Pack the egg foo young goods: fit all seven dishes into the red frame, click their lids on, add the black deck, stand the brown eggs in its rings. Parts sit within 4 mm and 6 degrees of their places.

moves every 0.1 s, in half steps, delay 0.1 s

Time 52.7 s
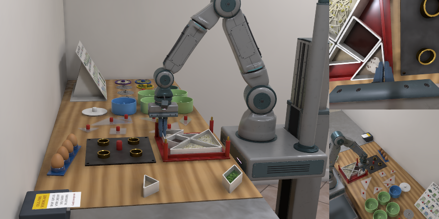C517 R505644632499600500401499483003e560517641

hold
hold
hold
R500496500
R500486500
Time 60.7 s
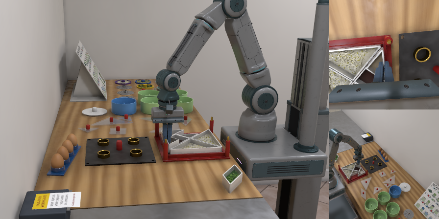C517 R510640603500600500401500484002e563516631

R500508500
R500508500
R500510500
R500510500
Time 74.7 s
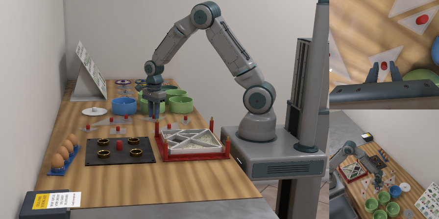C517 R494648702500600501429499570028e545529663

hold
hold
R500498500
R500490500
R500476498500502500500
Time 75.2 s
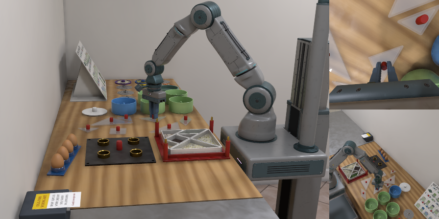C517 R494648702500600501429499570014e545529663

R502450490500510500500
R507426479500520500500
R511414462500538500500
R515416444500556500500
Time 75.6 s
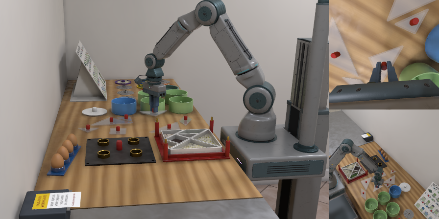C517 R494635699499600501437499578014e553522656

R518436434500568500500
R520462431498572500500
R519484430498574500500
R519494430500574500500
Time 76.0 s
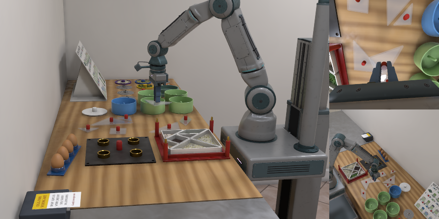C517 R498623684499600501484499599014e564516646

R521500429500574500500
R521500429498574500500
R519500430498574500500
R519500430500574500500
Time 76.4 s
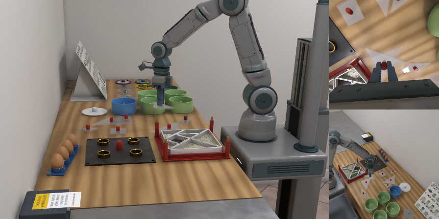C517 R503623669499600500539500592014e570513641

R519500430500574500500
R519500430500574500500
R519498430498574500500
R521500429498574500500
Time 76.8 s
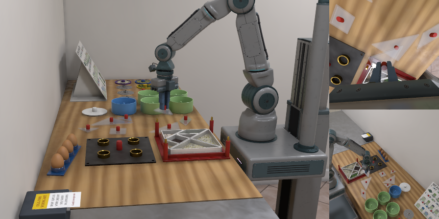C517 R507623653499600501582500558014e577511637

R520500431500574500500
R520500435500570500500
R515504444500558502500
R512516458500546500500
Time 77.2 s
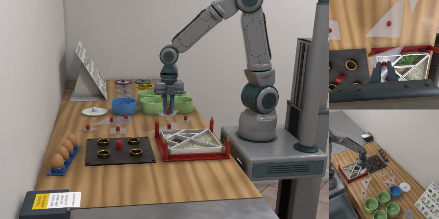C517 R511623638499600500600501508014e581511636

R506540475498528500500
R502558490498512500500
R500550498
R500532500
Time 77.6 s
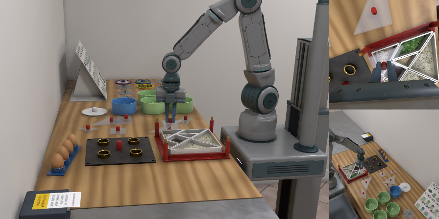C517 R512633634500600500600500491014e574512632

R502514500
R500504502
hold
R500500500
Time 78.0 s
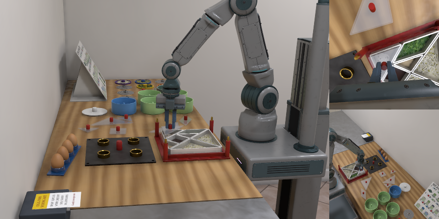C517 R512636634499600500600501491014e573513631

hold
R500502500
R500504500
R500508500
R500510500
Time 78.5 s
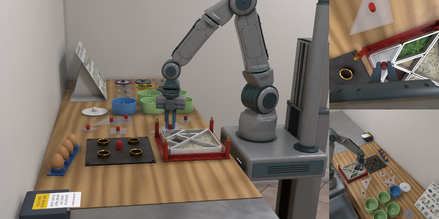C517 R512636634499600500600501491014e572513631

R500510500
R500508500
R500510500
R500510500
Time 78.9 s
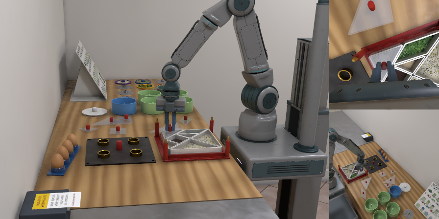C517 R512638634499600500600501491014e570514630

R500510500
R500514500
R500518500
R498500500
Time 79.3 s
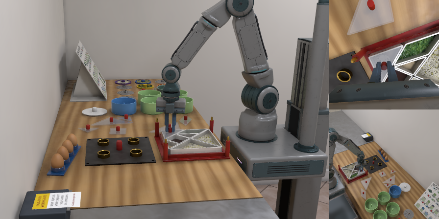C517 R512639634499600499600501491014e570514630

hold
hold
hold
hold
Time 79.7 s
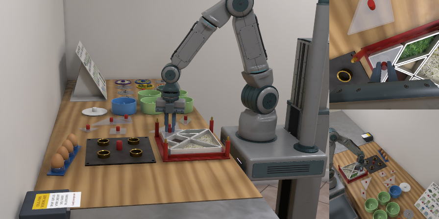C517 R512639634499600500600501491014e570514630

hold
R502500500500500500514
hold
hold
hold
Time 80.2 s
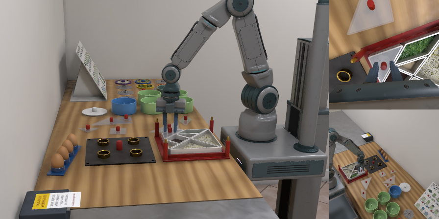C517 R512639634499600500600501491028e570514630

hold
R500492500
R500480502
R498458501
R495438503
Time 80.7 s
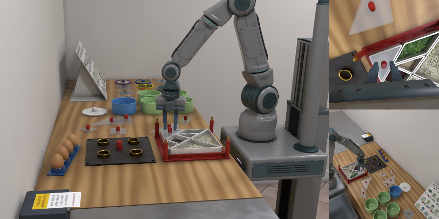C517 R512634634499600500600501491028e574513632

R482444514498498500500
R464464529494494501500
R437486549490492500500
R419496565487488501500
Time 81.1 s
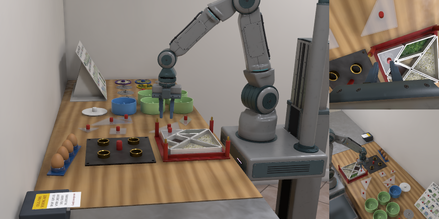C517 R504626640499600495600501494028e573513634

R406500574485486501500
R404500576484486500500
R404500578484486500500
R405500578484486500500
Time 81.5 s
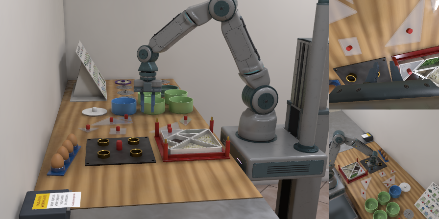C517 R484625656501599484600500505028e553521638

R406502576484486500500
R406504576484486500500
R406518576484486498500
R406538576484486498500
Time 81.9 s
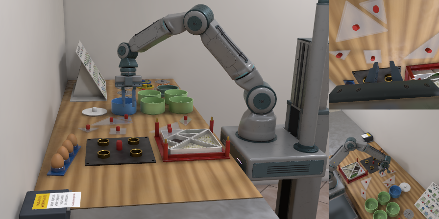C517 R463627673504596472599500516028e532537651

R416554569486488499500
R431562558490490500500
R454550536494494501500
R475534517
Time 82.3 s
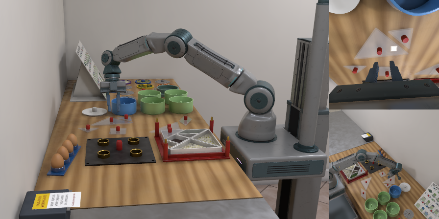C517 R448639686508593464597500524028e518561666

R491514504500498500500
hold
hold
hold
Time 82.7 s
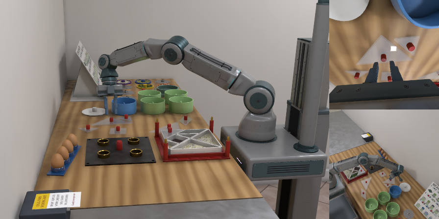C517 R447640687509593464597500525028e517564667

hold
R498508500500502502500
R498516500
R500522500
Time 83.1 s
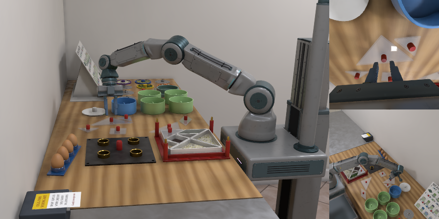C517 R447642687508593464597501524028e517564667

R500526500
R500522500
R500514500
R500506500
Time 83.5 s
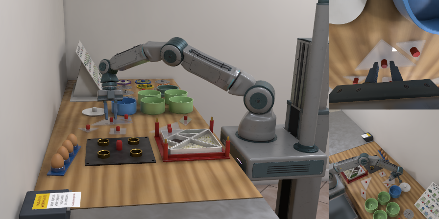C517 R447647687508593464597501524028e516566667

R500502500500500500472
hold
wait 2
R500498500
R500488500
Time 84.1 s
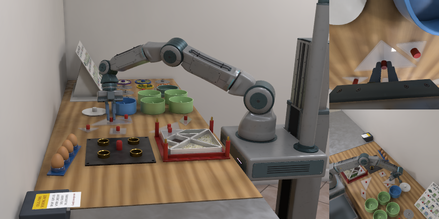C517 R447647687508593464597501524015e516566667

R502474499500498500500
R517448490500494500500
R534424479500486500500
R563410461500474500500
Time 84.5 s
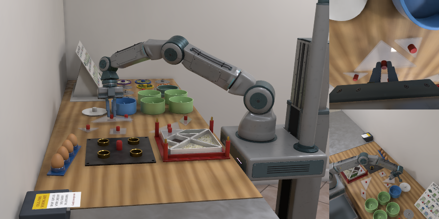C517 R449639685509593464596501527015e519558665

R587414445500464500500
R604436434500458498500
R611462432500454498500
R611484430499452498500
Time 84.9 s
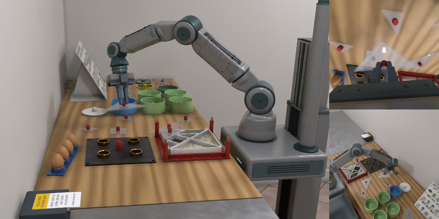C517 R468623673518593468585502552015e534536654

R611494430499452498500
R611500432500452498500
R611500432500454498500
R611500432500454498500
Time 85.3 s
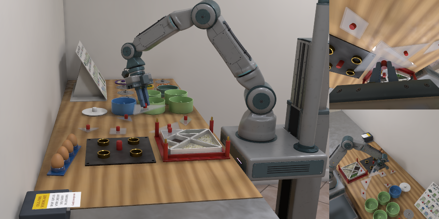C517 R492622658528593477562501579015e550522645

R611500432500452498500
R611500432500452500500
R608498433500454500500
R608498433500454498500
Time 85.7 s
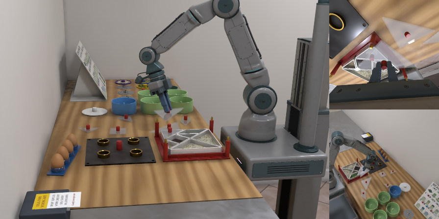C517 R516622643534593488531501595015e568514640

R606500433500454498500
R603506436500454498500
R596514441500458500500
R575538454498468500500
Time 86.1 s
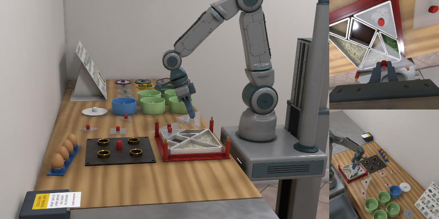C517 R539623629536593502496500600015e584510638

R548558470499480498500
R522552485500490498500
R508534494500496500500
R504516499
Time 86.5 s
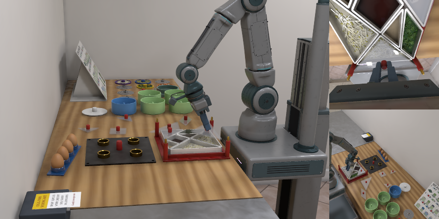C517 R548634623536593507483500599015e580511635

hold
hold
hold
hold
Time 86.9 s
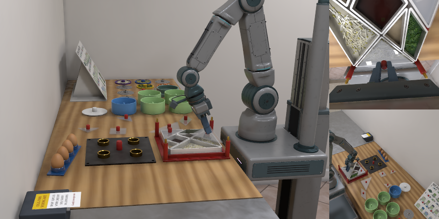C517 R549635623536593506483500598015e579511635

R498502500
R498506500500502500500
R500508500
R500510500
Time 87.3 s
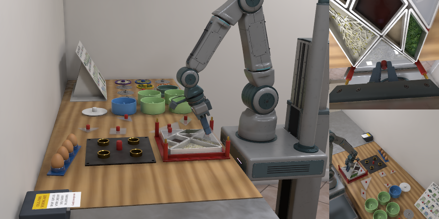C517 R549636623536593506484500599015e578511635

R500510500
R500510500
R500508500
R500508500
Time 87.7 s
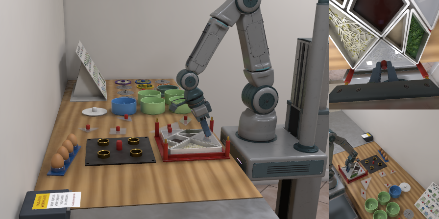C517 R549638623536593506484500599015e576512634

R500510502
R500514502
R500500500
hold
